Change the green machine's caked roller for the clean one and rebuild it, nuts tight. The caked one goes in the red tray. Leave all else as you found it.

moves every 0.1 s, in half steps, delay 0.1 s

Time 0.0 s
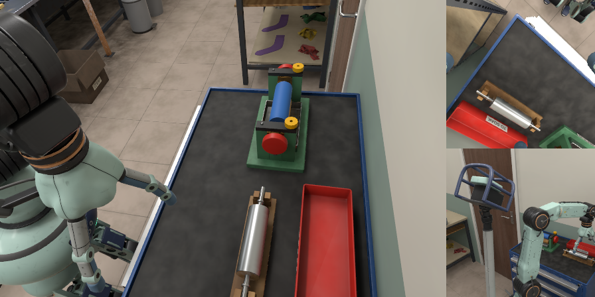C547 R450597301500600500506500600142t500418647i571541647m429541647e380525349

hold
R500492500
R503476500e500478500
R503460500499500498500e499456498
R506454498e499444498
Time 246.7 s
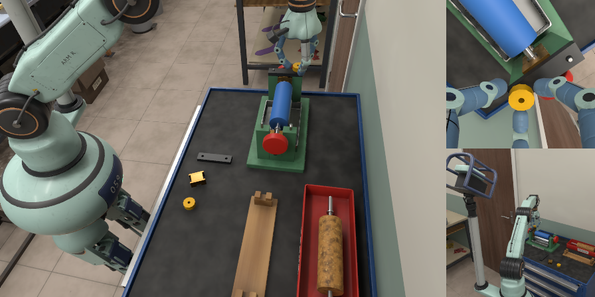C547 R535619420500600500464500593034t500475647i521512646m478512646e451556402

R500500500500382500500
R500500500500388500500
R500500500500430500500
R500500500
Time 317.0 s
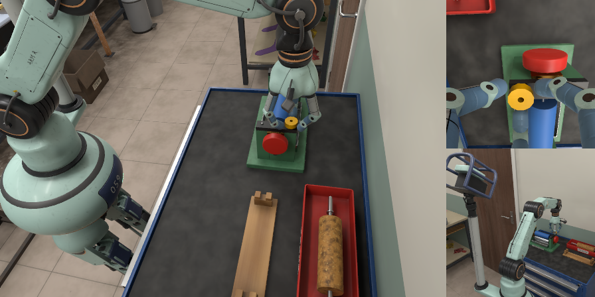C547 R523620369500600500429500570034t500475647i521513647m478512647e439539379

R500500500500502500500t500505500i496497500m505497500
hold
R500500500500502500500t500505500i496497500m505497500
R500498500500504500500t500505500i495497500m506497500
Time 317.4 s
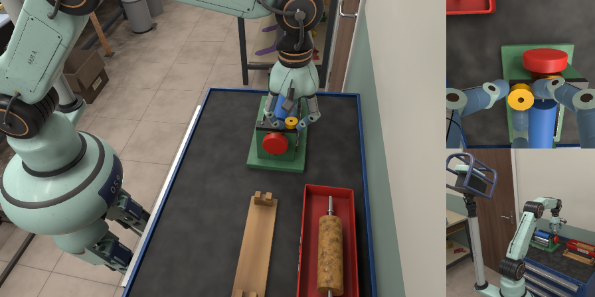C547 R523620369500600500429500571026t500479647i518511647m482510647e439539379

Rt500501499i499499499m502499499
R500500500500502500500t500506497i493496496m508496496
R500500500500510500500t500511495i487492493m514492492
R500500500500552500500t500514494i483491491m518490490
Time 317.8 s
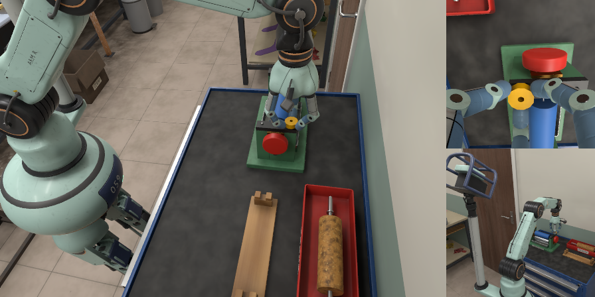C547 R523620369500600500431500573023t500481646i517510646m483510647e439539379

R500500500500594500500m517490490
R500498500500614500500m516489491
R500498500500618500500t500512494
R500498500500618500500m515489491
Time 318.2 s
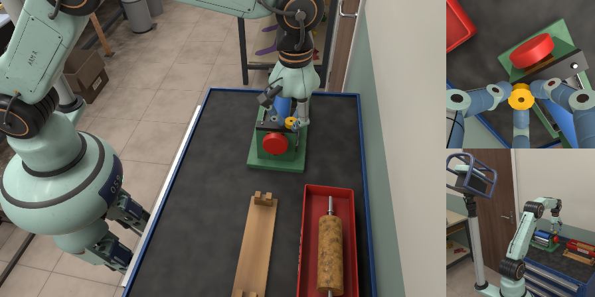C547 R523620369500600500494500600022t500482646i517509646m484510647e439540379

R500498500499620498500
R500498500499618498500
R500498500502616499500
R500500500502618499500
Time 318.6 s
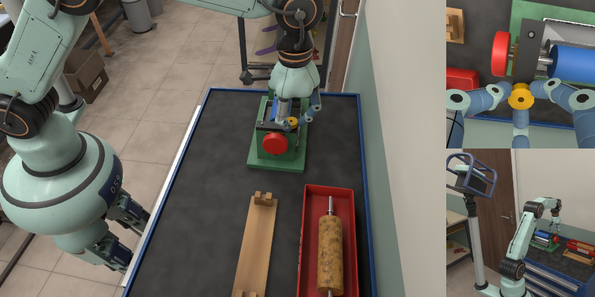C547 R523620369500600499566501575022t500481646i517509646m484509646e439539379

R500498500500618500500
R500498500500618500500
R500500500500618500500
R500498500500618500500
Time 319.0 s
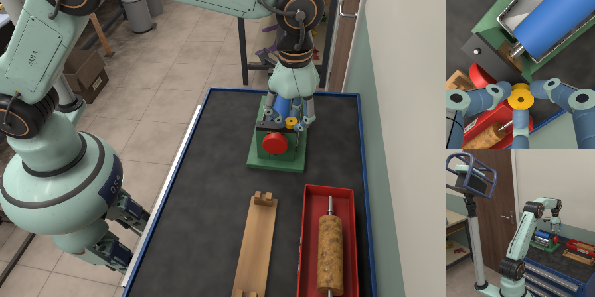C547 R523620369500600499600500496022t500481646i517509646m484509646e439539379

R500498500500620500500
R500500500500620497500
R500498500500618497500
R500498500500616500500i484493492
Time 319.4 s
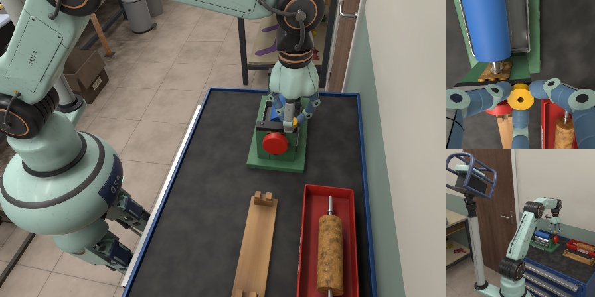C547 R523620369500600500559500419022t500481646i517509646m484509646e439539379

R500500500500618500500
R500498500500618500500t500512495i485495493m513490492
R500498500500620500500t500513494i483494492m515489491
R502500499500618500500
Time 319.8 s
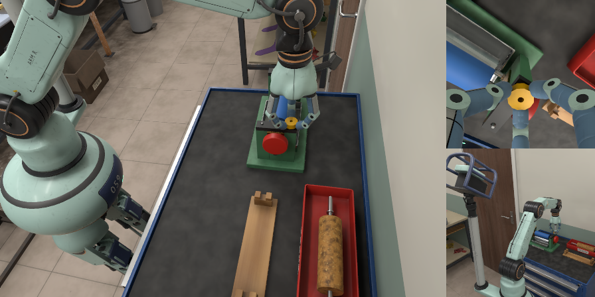C547 R523620369500600500474500403022t500481646i517509646m484509647e439539379

R500498500500618500500m515488491
R500498500499618498500m514487491
R502500499499610498500
R499500498500570500500i480499491m511482491
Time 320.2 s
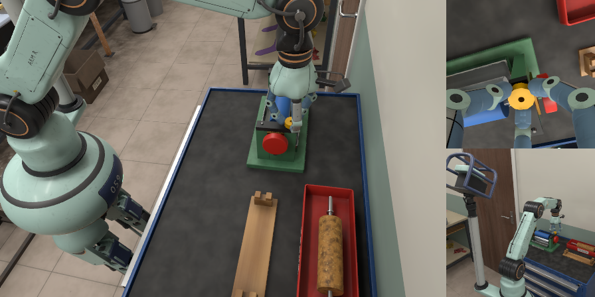C547 R523620369500600500409500459022t500481646i518506646m486513646e439539379

Ri480503492m510479491
Ri479505492m509478490
R500498500500502500500
Ri478506491m510479490
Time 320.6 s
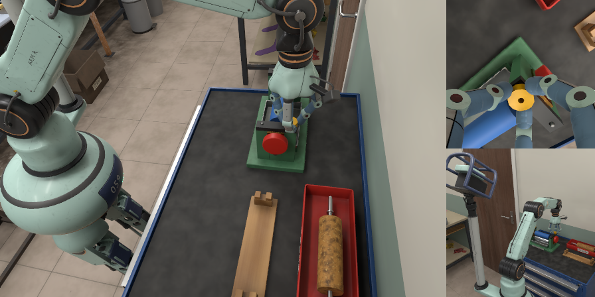C547 R523620369500600500401500488022t500482646i519503646m485512647e439539379

hold
Rt500509496i487496494m511489493
R500498500t500503499i495498498m504496498
R500496500t500499500i502499500m500501500
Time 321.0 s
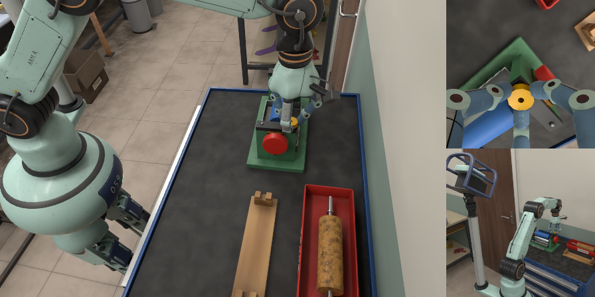C547 R523620369500600500401500489023t500481646i517509646m484511647e439539379

R500494500t500497500i503501500m497502500
R500492500t500495500i504502500m496502500
R500482500t500483500i514509500m484508500
R498468501500498500500t500473500i523514500m476512500
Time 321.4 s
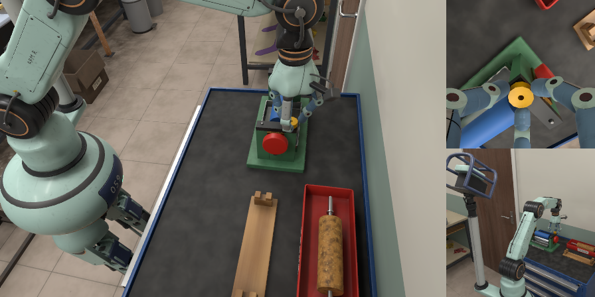C547 R523617369500600500401500489035t500474647i523511646m479514647e439539379

R494444502500488500500t500473500i524515500m475513500
R486424508500472500500i516511500
R469422519500442500500
R454436528501412502500
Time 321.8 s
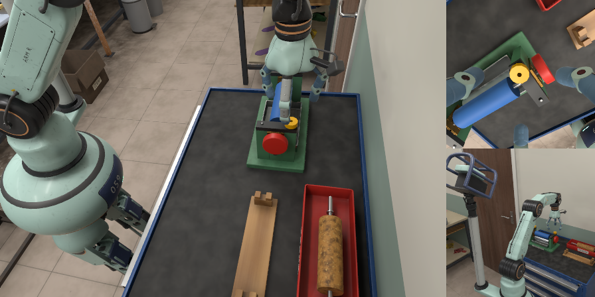C547 R520603371501600500406501466088t500448647i545526647m455526647e434534380

R446454531501398502500m499500500
R446472531500394500500
R447478530498394501500
R446480531500394503500
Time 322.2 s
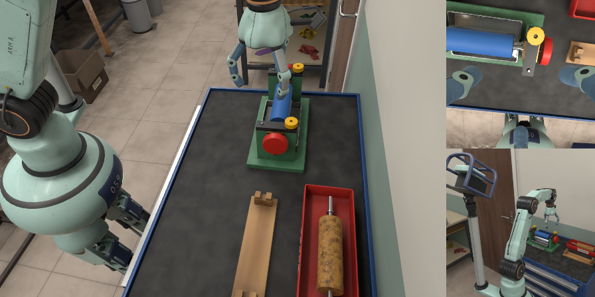C547 R508595378501600500459500409090t500447647i545526647m454527647e422525383

R447480532501394502500
R447480532501394502500
R446480531500394500500
R447480530500394500500
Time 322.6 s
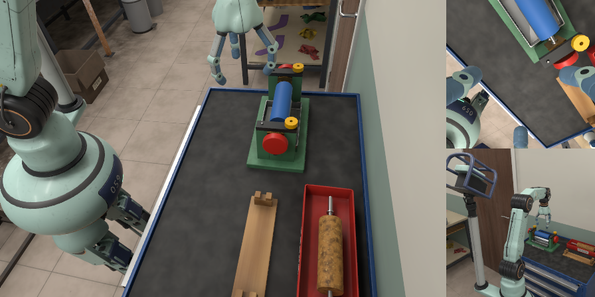C547 R497592384500600500528500404090t500447647i546526647m454527647e413520385

R446478531501392502500
R446480531500392503500
R447480532500394503500
R449480531501396502500
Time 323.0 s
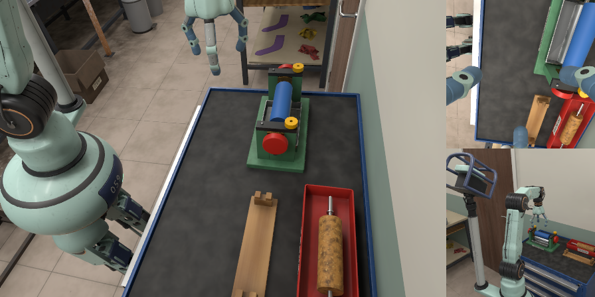C547 R484587392500600500593500464090t500447647i546526647m454527647e398514387

R449480528501400502500
R454482525500412500500
R467488519500434500500
R481494511501458502500
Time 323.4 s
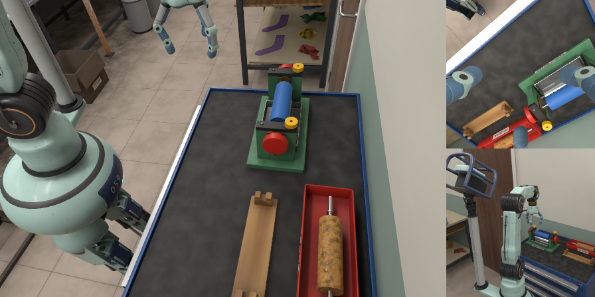C547 R474583397501600500596500528090t500447647i546526647m454527647e389512387

R493498505501482502500
hold
R500500500500500500500
hold
